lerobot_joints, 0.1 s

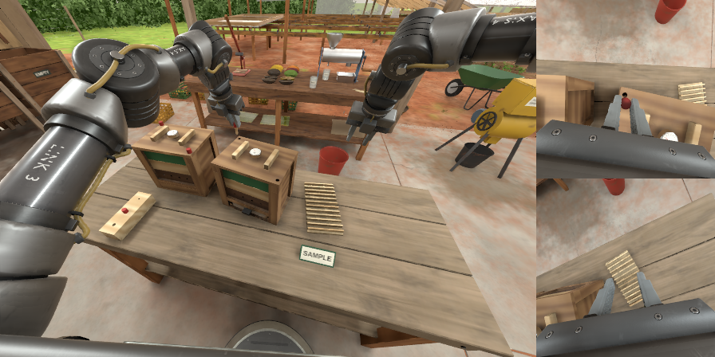R joints 126 24 -126 89 -65 14 -6, 647 -262 1159, 33 -6 -94, -36 -93 -6, 40. L joints 109 3 -119 36 -67 29 -71, 766 162 1143, 33 -13 -93, -37 -93 0, 16. Torso joints 781. Base. Head 3 45. Camera 132 2 1479, 71 4 -71, 5 -100 0
{"right_j1.pos": 126.5, "right_j2.pos": 23.9, "right_j3.pos": -125.7, "right_j4.pos": 88.6, "right_j5.pos": -65.1, "right_j6.pos": 14.4, "right_j7.pos": -5.9, "right_grip.pos": 36, "left_j1.pos": 109.4, "left_j2.pos": 3.5, "left_j3.pos": -118.9, "left_j4.pos": 36.3, "left_j5.pos": -66.6, "left_j6.pos": 28.6, "left_j7.pos": -71.4, "left_grip.pos": 15, "t1.pos": 780.9, "forward.pos": 0.0, "left.pos": 0.0, "turn_left.pos": 0.0, "pan.pos": 2.9, "tilt.pos": 45.0}

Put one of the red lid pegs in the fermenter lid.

{"right_j1.pos": 126.5, "right_j2.pos": 23.9, "right_j3.pos": -125.7, "right_j4.pos": 88.7, "right_j5.pos": -65.1, "right_j6.pos": 14.4, "right_j7.pos": -5.8, "right_grip.pos": 36, "left_j1.pos": 108.1, "left_j2.pos": 4.0, "left_j3.pos": -117.9, "left_j4.pos": 37.6, "left_j5.pos": -65.4, "left_j6.pos": 26.5, "left_j7.pos": -70.5, "left_grip.pos": 0, "t1.pos": 781.0, "forward.pos": 0.0, "left.pos": 0.0, "turn_left.pos": 0.0, "pan.pos": 2.9, "tilt.pos": 45.0}
